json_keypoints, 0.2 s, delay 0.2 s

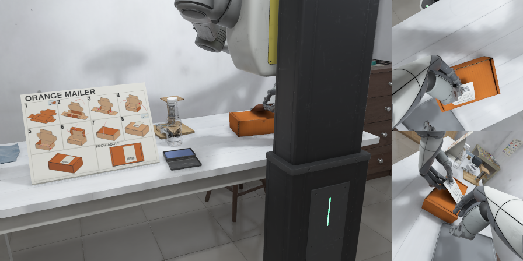R 524 -347 888, -5 1 -100, 17 99 1, 31, tips 15 27 134, 25 74 136, 6 75 136, -11 75 132. L 473 -202 875, 84 20 -50, 51 0 86, 0, tips 18 -45 131, 22 -56 132, 7 -58 134, -11 -71 131. Base. Camera -796 560 1263, 89 -31 -32, -34 -94 -3
{"right": {"points": [530.7, -348.6, 1007.4, 520.1, -372.2, 887.4, 528.9, -321.5, 887.7], "thumb": [14.6, 26.8, 134.5], "index": [24.9, 74.2, 135.6], "middle": [6.5, 74.7, 135.7], "ring": [-11.3, 75.0, 131.6]}, "left": {"points": [371.3, -225.6, 934.6, 477.7, -201.6, 883.7, 467.6, -201.5, 866.5], "thumb": [17.9, -45.5, 131.5], "index": [22.2, -56.0, 132.1], "middle": [6.6, -57.8, 134.2], "ring": [-10.9, -70.9, 131.0]}, "base": [0.0, 0.0, 0.000]}

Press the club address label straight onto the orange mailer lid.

{"right": {"points": [530.9, -348.0, 1007.4, 520.4, -371.6, 887.4, 529.0, -321.1, 887.7], "thumb": [14.3, 26.7, 134.7], "middle": [6.4, 74.2, 135.9]}, "left": {"points": [367.0, -223.6, 922.4, 473.5, -199.7, 871.6, 463.4, -199.6, 854.3], "thumb": [22.7, -70.3, 118.9], "index": [21.4, -41.8, 125.4], "middle": [6.1, -52.3, 131.8]}, "base": [0.0, 0.2, 0.000]}
